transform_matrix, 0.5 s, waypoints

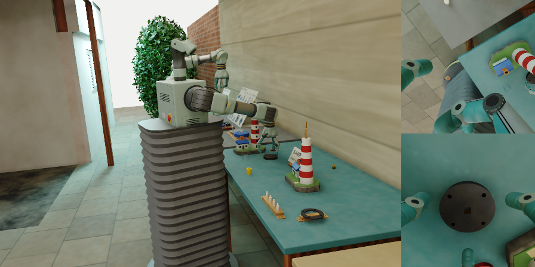R 570 12 48, 0 0 -100, -6 100 0, 99, tips 0 -58 147, 50 29 146, -50 29 147. L 474 402 386, -1 0 -100, 96 -28 -1, 77, tips 0 -27 104, 49 -28 147, -49 -28 146. Base. Camera -572 -1572 643, 39 89 -23, 91 -41 -7
right matrix: -0.998 -0.057 -0.005 0.570 -0.057 0.998 0.002 0.012 0.005 0.003 -1.000 0.048; gripper: 0.099; thumb: 0.000 -0.058 0.147; index: 0.050 0.029 0.146; middle: -0.050 0.029 0.147
left matrix: 0.282 0.959 -0.006 0.474 0.959 -0.282 -0.001 0.402 -0.003 -0.005 -1.000 0.386; gripper: 0.077; thumb: 0.000 -0.027 0.104; index: 0.049 -0.028 0.147; middle: -0.049 -0.028 0.146
base: 0.000 0.000 0.000

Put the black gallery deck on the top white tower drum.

right matrix: -0.999 -0.052 -0.002 0.570 -0.052 0.999 0.002 0.011 0.002 0.002 -1.000 0.016; gripper: 0.100; middle: -0.051 0.030 0.146
left matrix: 0.282 0.959 -0.006 0.474 0.959 -0.282 -0.001 0.402 -0.002 -0.006 -1.000 0.386; thumb: 0.000 -0.027 0.107; index: 0.049 -0.027 0.147
base: 0.000 0.000 -0.001
